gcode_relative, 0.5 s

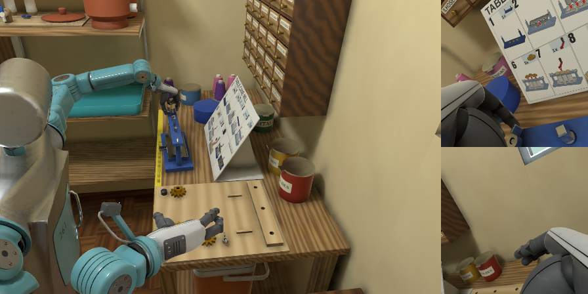R 443 -197 1148, 17 90 -40, 98 -18 2, 96, tips 15 -12 123, 21 106 124, 4 106 125. L 479 603 993, 3 0 -100, -87 -50 -3, 22, tips 16 -21 124, 15 -74 126, 6 -43 74. Base. Camera 393 -677 1616, 20 82 -54, 98 -22 3

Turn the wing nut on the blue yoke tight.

T2 G91 G1 X-31.4 Y-5.0 Z0.0 A0.0 B0.0 C2.2 S21.3
T2 M100 (index) -0.4 1.1 -0.7
